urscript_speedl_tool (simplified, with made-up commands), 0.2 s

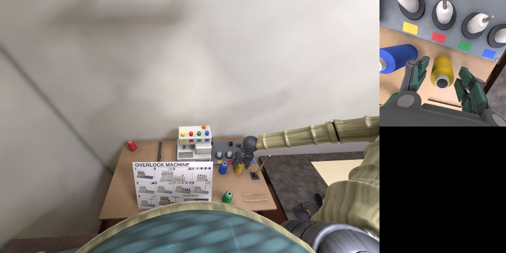R 329 840 462, 0 100 0, 100 0 5, 69. Base. Head -13 46. Camera 920, 0 72 70, 100 0 0

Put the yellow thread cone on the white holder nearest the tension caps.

speedl(in_tool([-0.002, -0.002, -0.003, 0.00, 0.00, 0.00]), a=5)
rq_move(181)
set_base([0.000, 0.000, 0.00])
set_head([0.00, 0.00])
